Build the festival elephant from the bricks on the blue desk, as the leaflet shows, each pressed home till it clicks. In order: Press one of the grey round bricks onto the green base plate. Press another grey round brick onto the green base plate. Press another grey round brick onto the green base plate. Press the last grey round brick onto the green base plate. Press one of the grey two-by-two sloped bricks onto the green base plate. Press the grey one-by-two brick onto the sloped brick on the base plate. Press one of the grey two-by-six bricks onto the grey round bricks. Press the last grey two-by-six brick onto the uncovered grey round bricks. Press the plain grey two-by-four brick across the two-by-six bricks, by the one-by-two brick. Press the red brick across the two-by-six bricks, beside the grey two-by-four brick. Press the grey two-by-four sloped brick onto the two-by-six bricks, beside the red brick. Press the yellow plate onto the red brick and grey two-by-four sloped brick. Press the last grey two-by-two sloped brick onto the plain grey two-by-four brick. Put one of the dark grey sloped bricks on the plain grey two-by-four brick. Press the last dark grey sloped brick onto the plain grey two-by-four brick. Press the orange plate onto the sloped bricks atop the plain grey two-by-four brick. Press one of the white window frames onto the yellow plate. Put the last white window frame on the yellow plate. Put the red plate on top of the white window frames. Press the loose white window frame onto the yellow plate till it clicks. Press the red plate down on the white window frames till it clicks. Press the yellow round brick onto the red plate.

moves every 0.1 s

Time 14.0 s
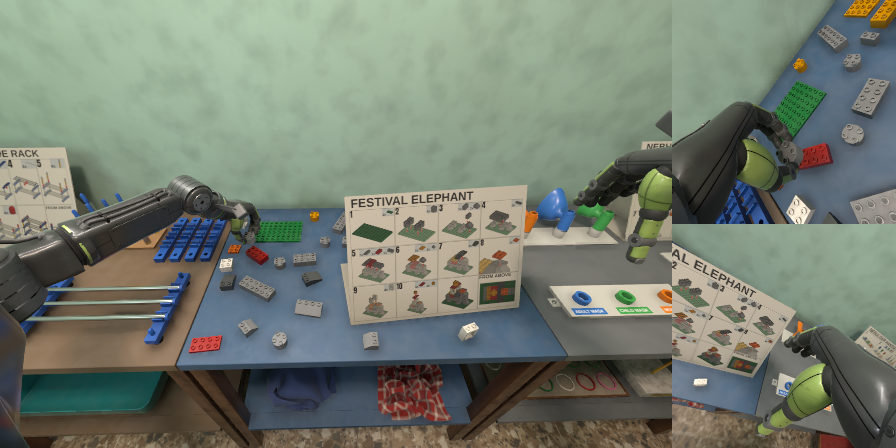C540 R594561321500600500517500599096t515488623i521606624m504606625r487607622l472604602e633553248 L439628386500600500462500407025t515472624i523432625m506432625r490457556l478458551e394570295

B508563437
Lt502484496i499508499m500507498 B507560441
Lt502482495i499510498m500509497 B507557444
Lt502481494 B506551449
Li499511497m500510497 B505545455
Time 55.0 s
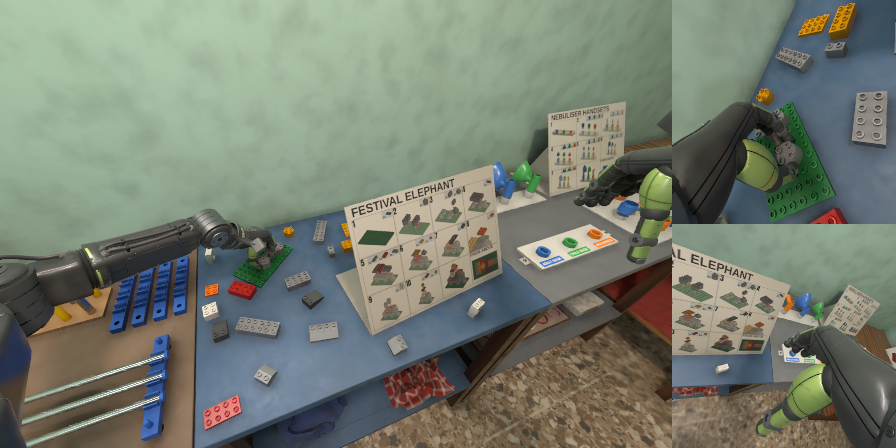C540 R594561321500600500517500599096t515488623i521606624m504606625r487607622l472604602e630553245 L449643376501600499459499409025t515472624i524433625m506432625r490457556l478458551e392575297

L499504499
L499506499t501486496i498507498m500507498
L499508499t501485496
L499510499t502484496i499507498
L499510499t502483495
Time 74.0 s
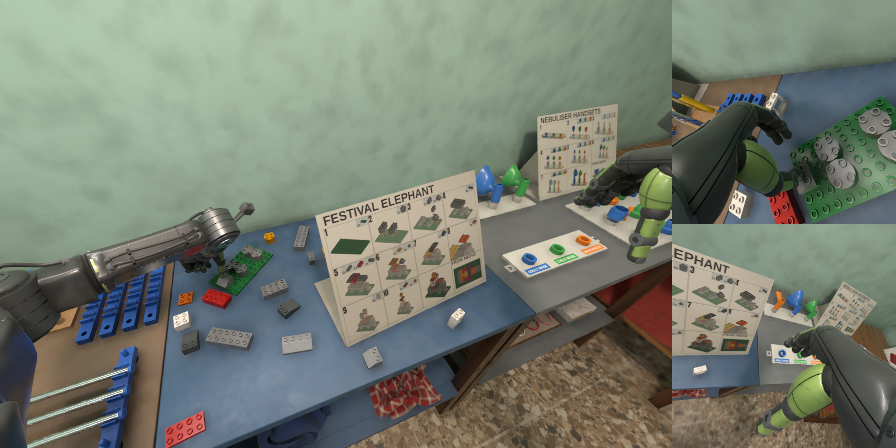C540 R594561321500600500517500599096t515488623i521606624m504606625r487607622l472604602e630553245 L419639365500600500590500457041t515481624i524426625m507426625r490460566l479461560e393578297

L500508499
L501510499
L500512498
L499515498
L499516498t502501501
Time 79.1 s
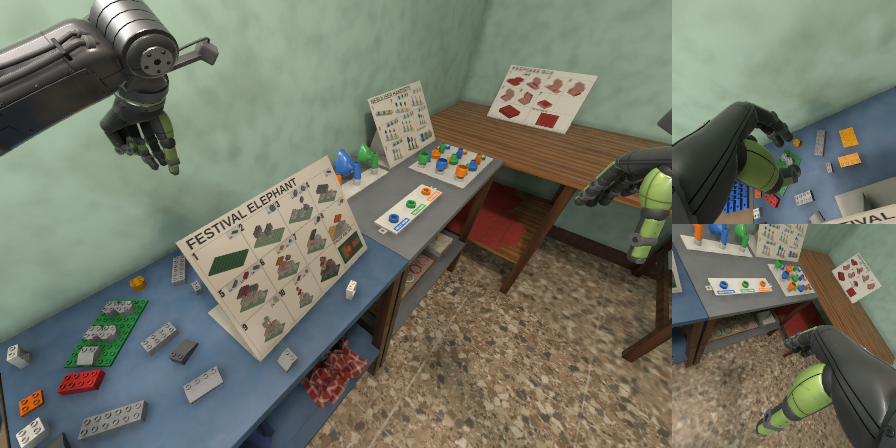C540 R594561321500600500517500599096t515488623i521606624m504606625r487607622l472604602e630553245 L422561360500600500585500447031t515476624i524430625m507430625r490460566l479461559e391535295

B500499430
B500499435
B500500444
B500500452
B500499462
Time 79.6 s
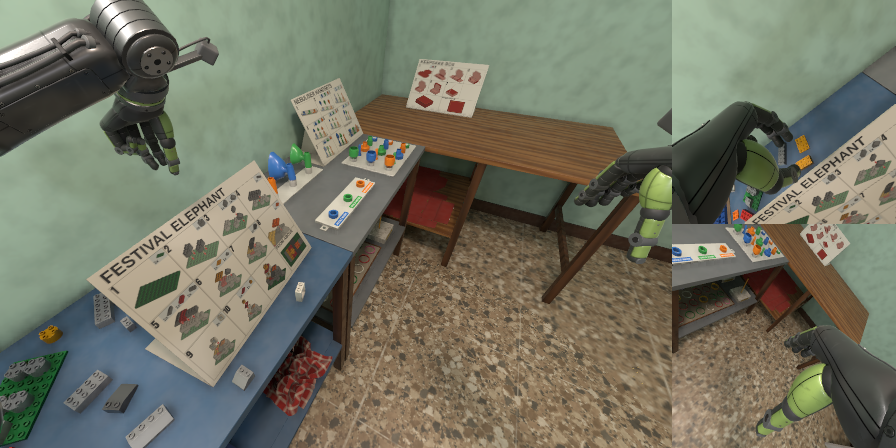C540 R594561321499600500517500599096t515488623i521606624m504606625r487607622l472604602e630553245 L422561360500600500585500447031t515476624i524430625m507430625r490460566l479461559e391535296

B500499473
B500500486
hold
hold
hold
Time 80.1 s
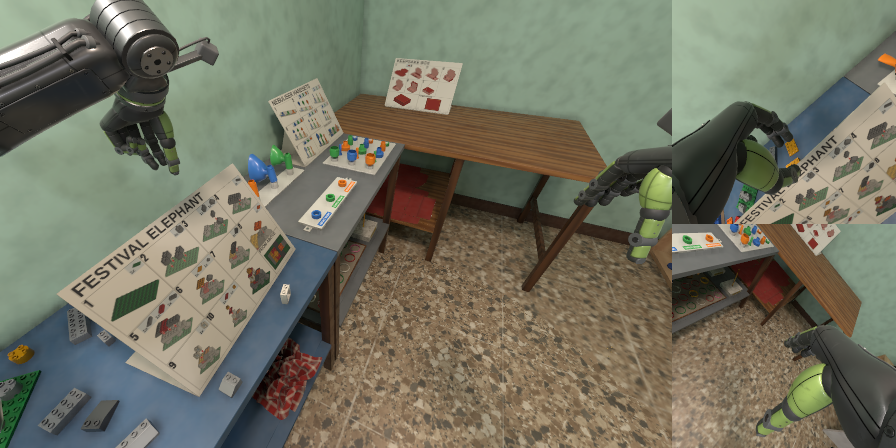C540 R594561321500600500517500599096t515488623i521606624m504606625r487607622l472604602e630553245 L422561360500600500585500447031t515476624i524430625m507430625r490460566l479461559e392535296

hold
hold
L495497495500496500500e499495497
L490496491500491500500e498487492
L485495488500487500500e498481489
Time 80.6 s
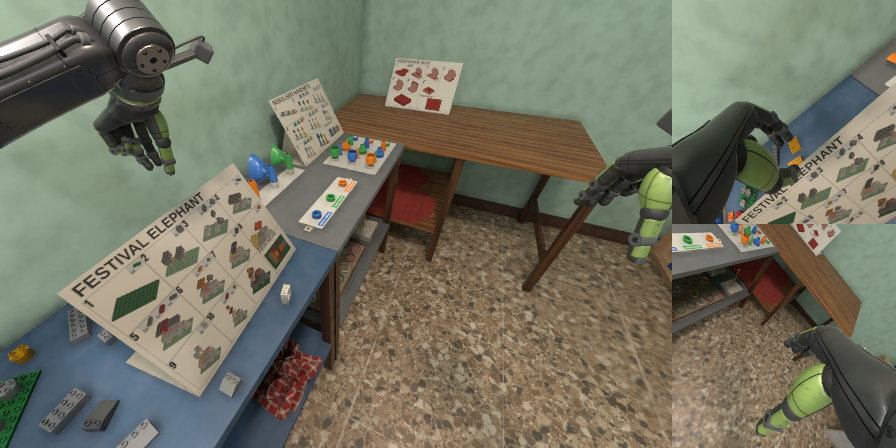C540 R594561321500600500517500599096t515488623i521606624m504606625r487607622l472604602e630553245 L420560359500600500588500452031t515476624i524430625m507430625r490460566l479461559e391532294

L482495486500484500500e498479487
L480496484500482500500e499478486
L480497484500482500500e499480486
L480499484500482500500e499483486
L480502484500481500500e499486488
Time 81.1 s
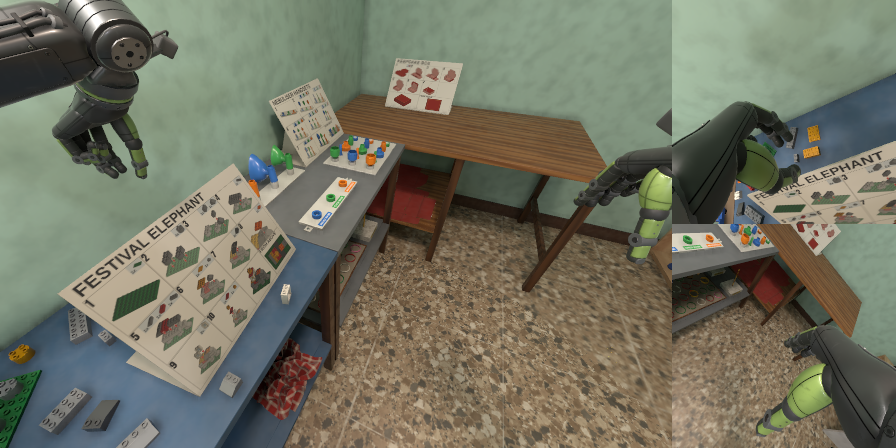C540 R594561321500600500517500599096t515488623i521606624m504606625r487607622l472604602e630553246 L410559351501600500598499482031t515476624i524430625m507430625r490460566l479461559e390522286

L479506484500481500500e498490489
L480510484500482500500e497493490
L480515484500482500500e496498492
L480519484500482500500e494503494
L479524484500482500500e492507495
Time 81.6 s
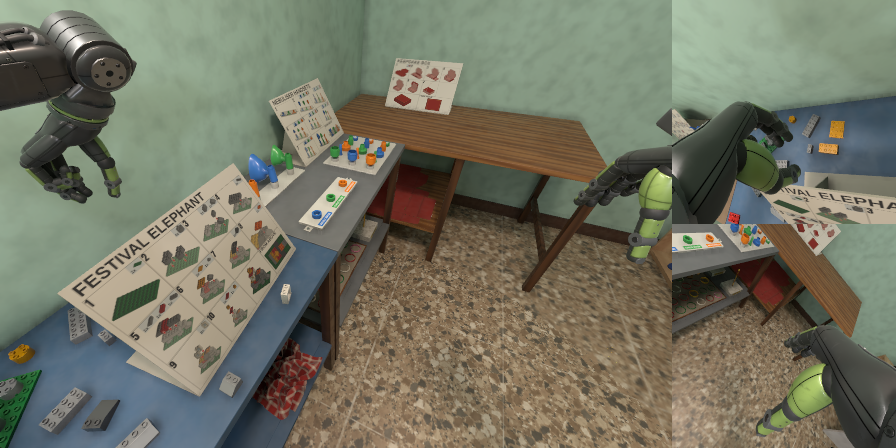C540 R594561321500600500517500599096t515488623i521606624m504606625r487607622l472604602e630553246 L399566343501600500599499517031t515476624i524430625m507430625r490460566l479461559e387520281

L479528484500482500500e491511496
L480532484499482500500e490515497
L480537484499482500500
L480541485500482500500
L480544485500482500500e487530498
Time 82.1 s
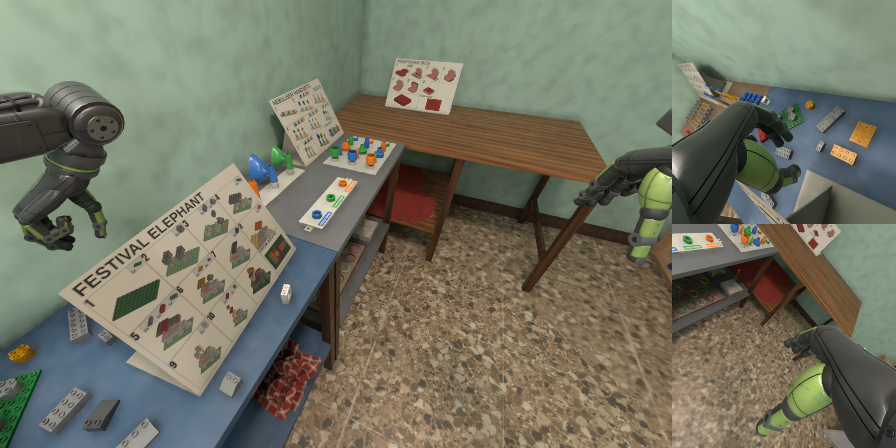C540 R594561321500600500517500599096t515488623i521606624m504606625r487607622l472604602e630553246 L388585335501600500587499549031t515476624i524430625m507430625r490460566l479461559e381529278

L481545485500483500500e487534498
L482546485500483500500e488536497
L483546486500484500500e490533496
L483547487500485500500e493529497
L484548487501485500500e495524497
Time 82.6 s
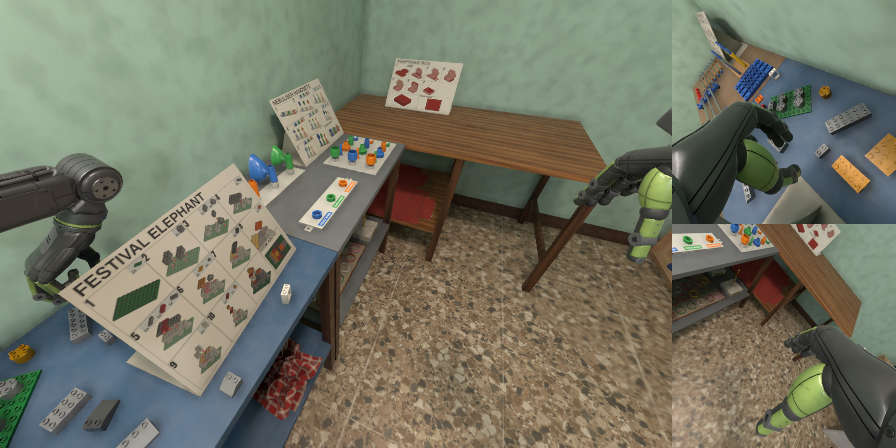C540 R594560321500600500517500599096t515488623i521606624m504606625r487607622l472604602e630553246 L379611328500600500568500573031t515476624i524430625m507430625r490460566l479461559e375546277

L486547488501486500500e497519498
L488542490500489500500e500514503
L490536492500491500500e501512505
L494528494501494500500
L497519496501497500500
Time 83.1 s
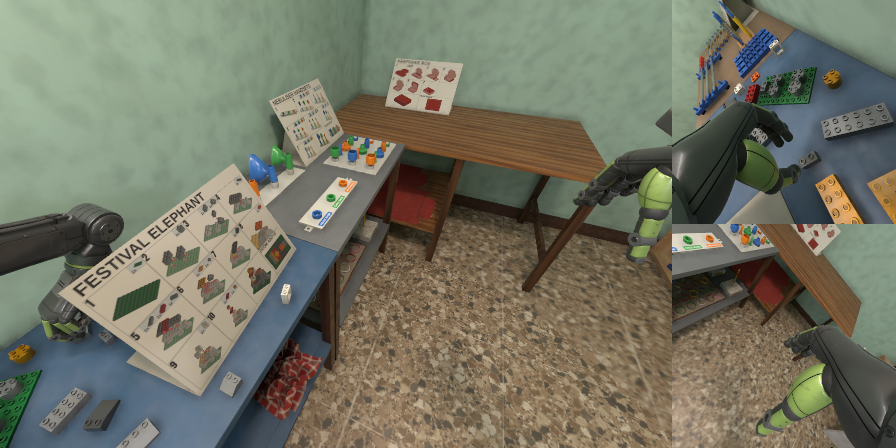C540 R594561321500600500517500599096t515488623i521606624m504606625r487607622l472604602e630553246 L372632323500600500553500585031t515476624i524430625m507430625r490460566l479461559e375554278

L499509498
L500502499500500500500
L501499499
hold
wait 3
L501498499
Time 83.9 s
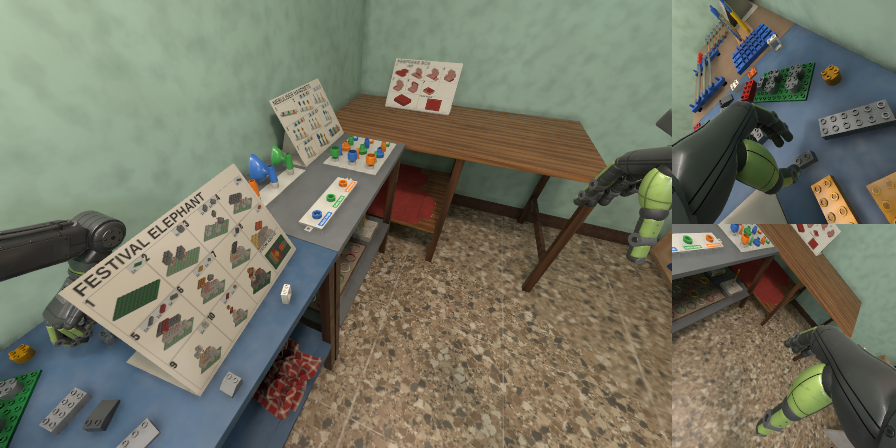C540 R594561321500600500517500599096t515488623i521606624m504606625r487607622l472604602e630553246 L372635323500600500552500586031t515476624i524430625m507430625r490460566l479461559e376555278

hold
hold
hold
L499507501
L499515502
L500518502
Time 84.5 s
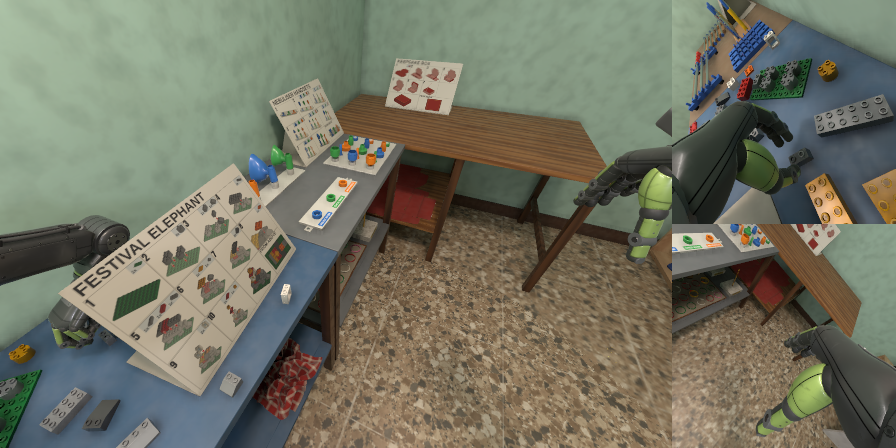C540 R594561321500600500517500599096t515488623i521606624m504606625r487607622l472604602e630553246 L372639324500600500552500586031t515476624i524430625m507430625r490460566l479461559e376555280

Re500499500 L500516500e503508505
L500513499
L500509498
L501505499
L501503499
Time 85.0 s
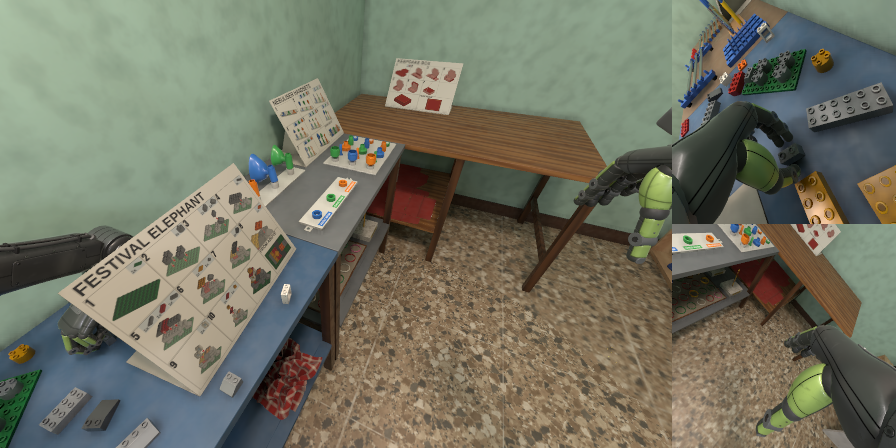C540 R594560321500600500517500599096t515488623i521606624m504606625r487607622l472604602e630553246 L372645324500600500552500586031t515476624i524430625m507430625r490460566l479461559e378558282

hold
hold
hold
Lt500489500i500512500m500512500
Lt500493499i500504499m500504499r500500499
Lt500497500i500504500m500504500r500499500
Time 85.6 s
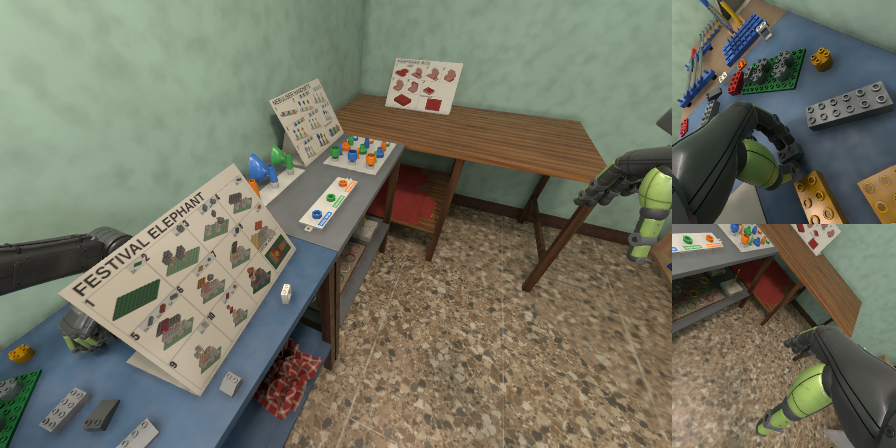C540 R594560321500600500517500599096t515488623i521606624m504606625r487607622l472604602e630553245 L372645324500600500552500586017t515469624i524437626m507437625r490460566l479461559e378558283

Lt500497500i500504500m500505500r500499500
Lt500498500i500504500m500504500r500500501
Lt500497500i500505500m500505500r500501500
Lm500502499
Lt501490497i499505498m499505498r500500498l500500499
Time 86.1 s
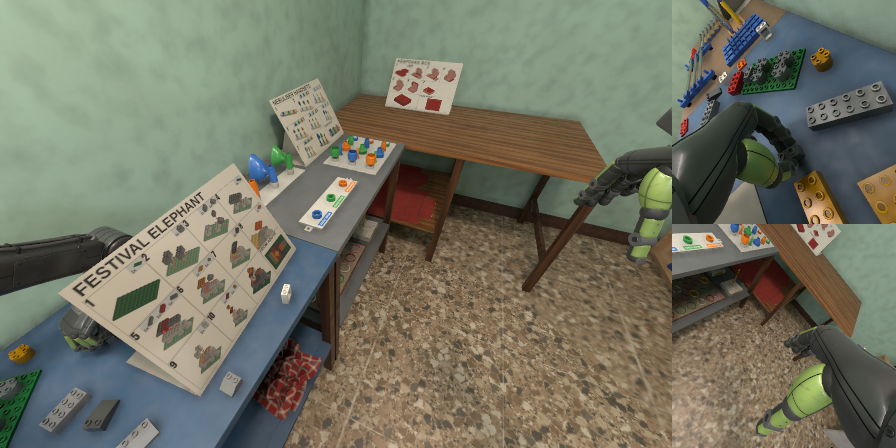C540 R594560321500600500517500599096t515488623i521606624m504606625r487607622l472604602e630553246 L372645324500600500552500586013t515469625i524440626m507440626r490460566l479461559e378558283

Lt501482494i498508497m499508496r500500497l500500497
Lt501483494m499507497r500500497
L500494499t501485495r500500497l501500497
L500484499i499508497m500508497r500500497
L499473503500503500500r500500497l501499498
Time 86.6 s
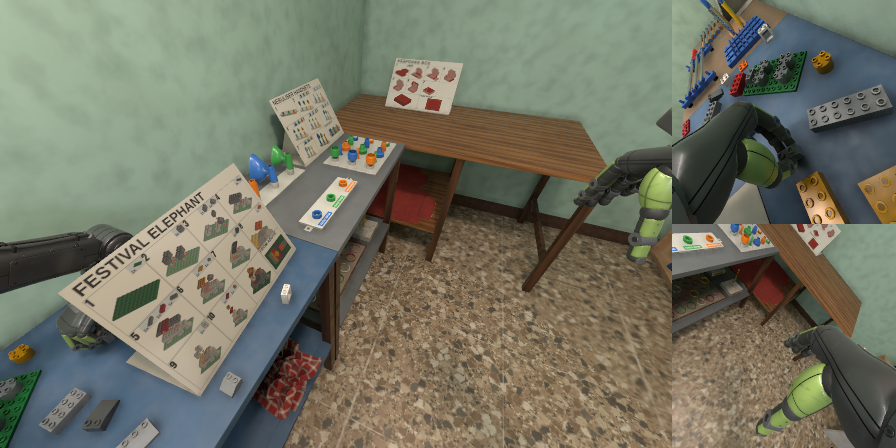C540 R594561321500600500517500599096t515488623i521606624m504606625r487607622l472604602e630553245 L372643324500600500552500586011t515466624i524441625m506441625r490460562l479461555e377557281

L498465511500507500500r500500497l500500498
L497460519500512500500
L496458526500516500500t501486496m499507497r500499497l500500498
L496458529500518500500t501487496l500499498
L496461529500518501500i499507498
